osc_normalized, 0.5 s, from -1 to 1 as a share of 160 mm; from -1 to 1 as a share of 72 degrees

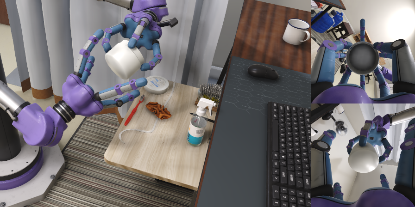R 615 14 279, 25 90 36, -43 -23 87, 195, tips 0 -111 179, 143 0 160, 0 109 179, -145 0 159. L 620 51 293, 22 -97 -13, 32 -6 95, 92, tips 0 54 178, 55 -1 178, 0 -58 178, -55 0 179. Camera 1060 -666 849, -32 69 -65, 86 49 10

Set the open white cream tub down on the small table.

[-0.036, -0.172, -0.075, -0.009, 0.018, -0.007, -0.73, 0.000, 0.102, 0.002, 0.007, 0.000, -0.005, 0.000, -0.110, 0.004, 0.000, 0.000, 0.000, 0.096, 0.094, -0.030, 0.065, -0.035, -0.007, 0.21, 0.000, 0.000, 0.000, 0.000, 0.000, 0.000, 0.000, 0.000, 0.000, 0.000, 0.000, 0.000]
